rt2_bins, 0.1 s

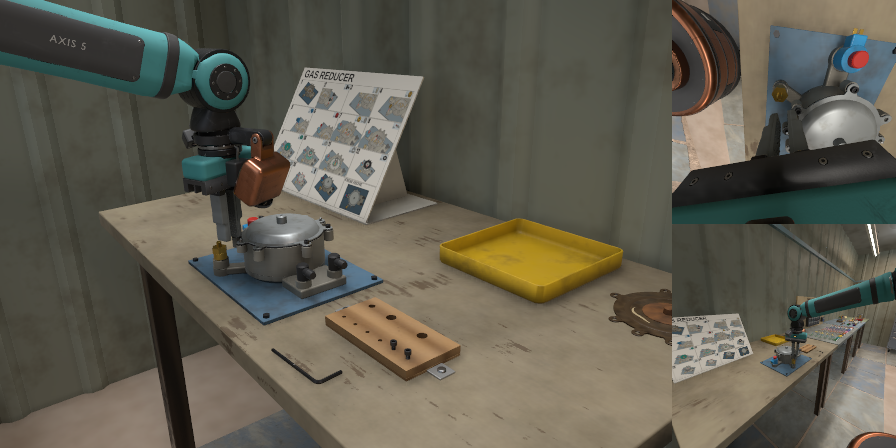R 623 -62 83, 0 0 -100, 98 21 0, 12. Base. Camera 195 -791 383, 62 70 -34, 74 -67 -5

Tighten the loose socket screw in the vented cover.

0 128 128 128 128 128 128 226 128 128 128
